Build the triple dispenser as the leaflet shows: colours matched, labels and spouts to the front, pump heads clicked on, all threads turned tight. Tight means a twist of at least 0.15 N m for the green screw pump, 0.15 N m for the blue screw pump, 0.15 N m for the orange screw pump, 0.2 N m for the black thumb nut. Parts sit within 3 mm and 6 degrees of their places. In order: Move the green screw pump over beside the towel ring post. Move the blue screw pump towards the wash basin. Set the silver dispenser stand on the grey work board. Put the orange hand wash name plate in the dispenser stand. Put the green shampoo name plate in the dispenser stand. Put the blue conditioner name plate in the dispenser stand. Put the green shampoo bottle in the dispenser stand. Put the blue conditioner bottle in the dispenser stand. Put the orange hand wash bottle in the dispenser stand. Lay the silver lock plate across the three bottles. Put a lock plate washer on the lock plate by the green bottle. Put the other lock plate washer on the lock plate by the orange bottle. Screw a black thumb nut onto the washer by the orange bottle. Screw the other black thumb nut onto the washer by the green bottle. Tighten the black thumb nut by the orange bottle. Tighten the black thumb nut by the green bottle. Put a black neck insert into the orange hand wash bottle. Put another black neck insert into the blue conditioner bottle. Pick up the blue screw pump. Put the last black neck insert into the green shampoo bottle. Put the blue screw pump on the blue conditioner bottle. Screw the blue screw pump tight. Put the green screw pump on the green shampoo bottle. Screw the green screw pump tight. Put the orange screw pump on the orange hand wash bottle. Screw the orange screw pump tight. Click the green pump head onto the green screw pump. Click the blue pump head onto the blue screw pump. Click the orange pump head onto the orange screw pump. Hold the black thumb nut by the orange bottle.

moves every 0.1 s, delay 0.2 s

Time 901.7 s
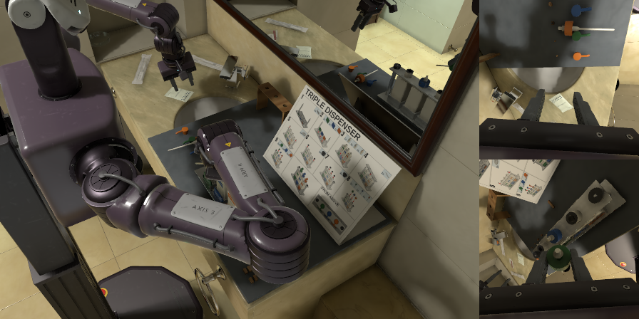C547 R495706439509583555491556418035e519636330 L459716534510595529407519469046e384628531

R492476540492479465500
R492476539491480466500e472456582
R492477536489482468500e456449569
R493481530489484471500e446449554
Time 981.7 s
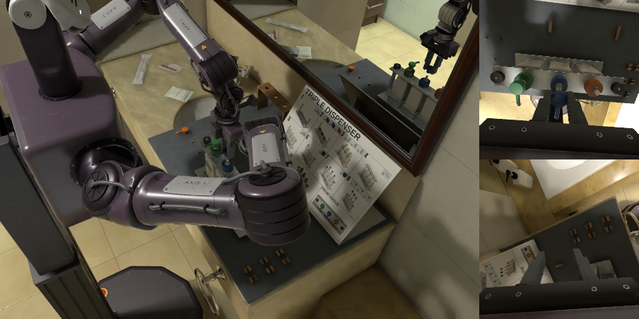C547 R538717397530595495406529482046e515617335 L497715453499600499551500414024e449619504

L498507501
L498508501
L499508500500500499500
L499507500
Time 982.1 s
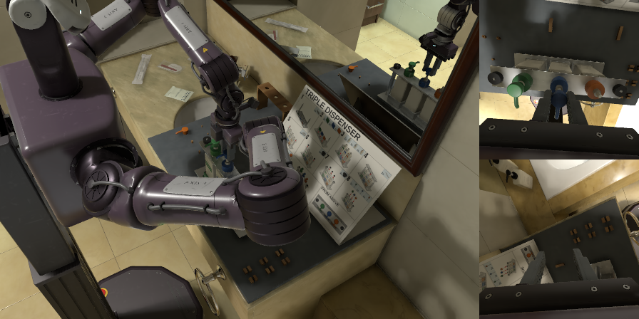C547 R538717397530595495406529482046e515617335 L497719454499600499551500414024e450620504

L498504500
hold
hold
L499504501
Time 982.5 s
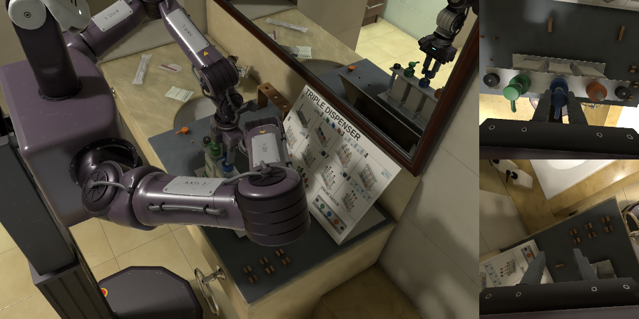C547 R538717397530595495406529482046e515617335 L498720453500600499551500414024e450621504

L499506501
L499508501
L498509501
L498509501
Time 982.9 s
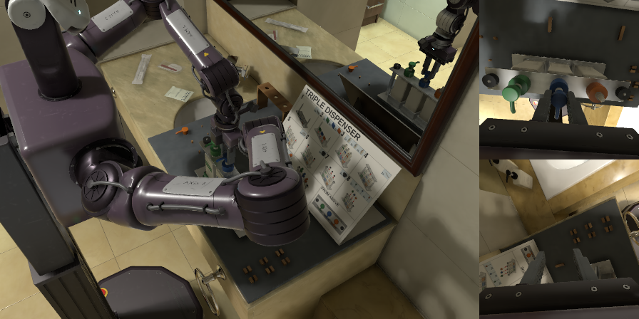C547 R538717397530595495406529482046e515617335 L498721453500600499551499414024e451622504

L499505501
L498502501
L498500500
L499498500
L499497501
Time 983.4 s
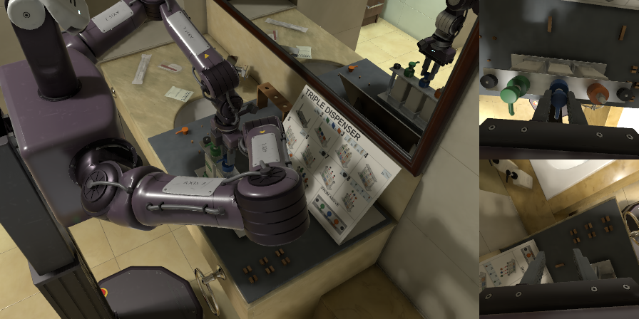C547 R538717397530595495406529482046e516617335 L498722453500600499551499414024e451623504

L498497501
L498497500
hold
hold
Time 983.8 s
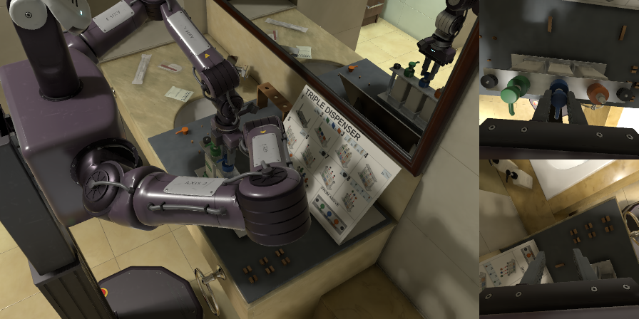C547 R538717397530595495406529482046e515617335 L498722453500600499551500414024e451623504

L499499500
L499500500500500500512
hold
hold
L498500501
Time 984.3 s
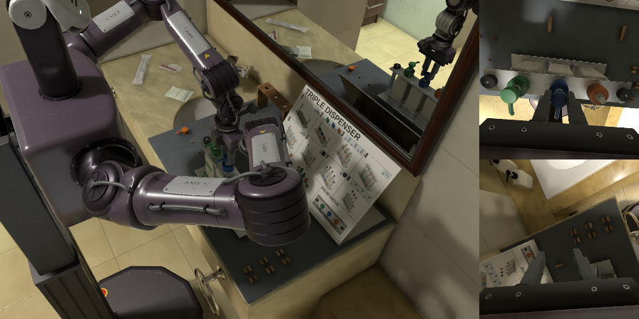C547 R538717397530595495406529482046e515617335 L498722453500600499551500414024e451623503

hold
hold
hold
hold
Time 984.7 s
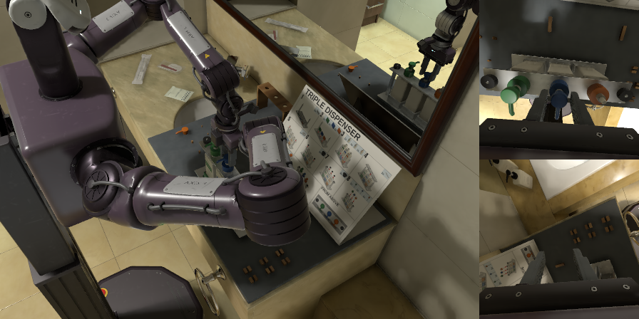C547 R538717397530595495406529482046e515617335 L498722453500600499551500414036e451623504

hold
hold
L498500500
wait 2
L498499501
hold
L499498501
L501490501
L506482504500500500506
L520485513e501491494
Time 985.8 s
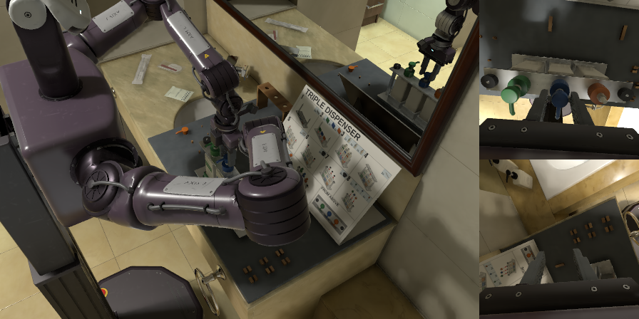C547 R538717397530595495406529482046e515617335 L497722454500600499551500414036e451623504

L534492522e506496490
L539499531e509502489
L534505537
L511512541
